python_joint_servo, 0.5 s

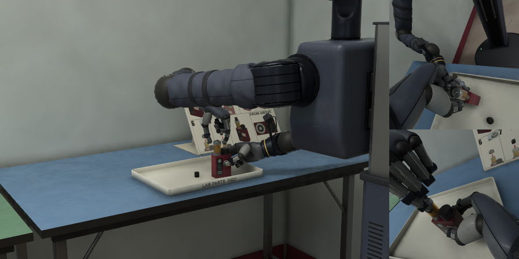R joints 43 43 -80 110 -17 -31 149, 519 -7 51, 20 88 -43, 97 -23 0, 23, tips 16 27 124, 24 65 126, 6 66 125, -10 43 56, -22 42 51. L joints 82 14 -84 62 118 -93 -94, 524 16 128, 0 0 -100, 79 61 0, 20, tips 15 -23 124, 15 -71 126, 6 -44 74, -10 -41 66, -21 -39 60. Torso joints 630. Base. Camera -810 1141 532, 77 -60 -21, -62 -79 -2
right.servo_j([0.746, 0.751, -1.394, 1.921, -0.292, -0.539, 2.602])
right.gripper.move(0.023)
right.move_thumb(0.016, 0.027, 0.124)
right.move_index(0.024, 0.065, 0.126)
right.move_middle(0.006, 0.066, 0.125)
right.move_ring(-0.010, 0.043, 0.056)
right.move_little(-0.022, 0.042, 0.051)
left.servo_j([1.430, 0.239, -1.464, 1.082, 2.058, -1.617, -1.638])
left.gripper.move(0.020)
left.move_thumb(0.015, -0.023, 0.124)
left.move_index(0.015, -0.071, 0.126)
left.move_middle(0.006, -0.044, 0.074)
left.move_ring(-0.010, -0.041, 0.066)
left.move_little(-0.021, -0.039, 0.060)
torso.move(0.630)
base.move(0.000, 0.000, 0.000)

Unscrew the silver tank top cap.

right.gripper.move(0.008)
right.move_thumb(0.021, 0.059, 0.111)
right.move_index(0.021, 0.047, 0.120)
right.move_middle(0.006, 0.053, 0.120)
right.move_ring(-0.010, 0.042, 0.056)
right.move_little(-0.021, 0.041, 0.051)
left.servo_j([1.429, 0.242, -1.465, 1.084, 2.058, -1.617, -1.638])
left.gripper.move(0.009)
left.move_thumb(0.015, -0.030, 0.124)
left.move_index(0.015, -0.065, 0.125)
left.move_ring(-0.010, -0.041, 0.065)
left.move_little(-0.021, -0.039, 0.059)
